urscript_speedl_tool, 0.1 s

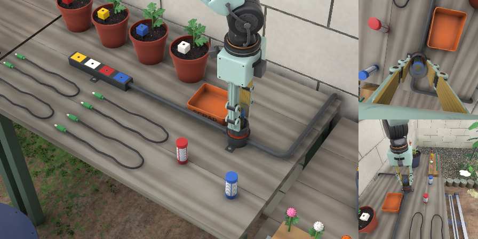R 120 1154 1149, 0 100 0, 50 0 87, 49. Camera 1254, -3 71 70, 100 4 0

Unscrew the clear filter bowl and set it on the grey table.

speedl(in_tool([0.000, 0.004, -0.001, 0.00, 0.00, -1.56]), a=5)
rq_move(197)
